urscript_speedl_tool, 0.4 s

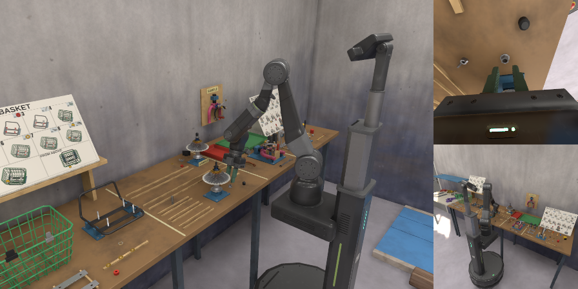R 59 766 1417, -20 96 -22, 73 0 -69, 25. Base. Camera 812, 0 38 93, 100 1 0

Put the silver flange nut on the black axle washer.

speedl(in_tool([0.018, -0.002, 0.054, 0.01, 0.00, 0.02]), a=5)
rq_move(197)
set_base([0.000, 0.000, 0.000])
